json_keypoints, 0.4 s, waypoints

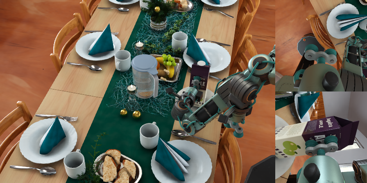R 353 -470 161, -85 -52 -3, 0 -7 100, 0. L 525 -77 360, 0 0 -100, 0 -100 0, 40. Camera 1214 496 1390, -35 -61 -71, -86 51 -1
{"right": {"points": [455.6, -407.3, 165.2, 353.3, -469.3, 151.4, 353.4, -470.6, 171.3]}, "left": {"points": [524.7, -76.7, 480.0, 524.6, -106.7, 360.0, 524.5, -46.7, 360.0]}}

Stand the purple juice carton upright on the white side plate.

{"right": {"points": [464.0, -401.4, 157.9, 361.0, -462.5, 144.9, 361.2, -463.8, 164.9]}, "left": {"points": [524.2, -75.4, 480.4, 524.2, -105.5, 360.4, 524.1, -45.5, 360.3]}}
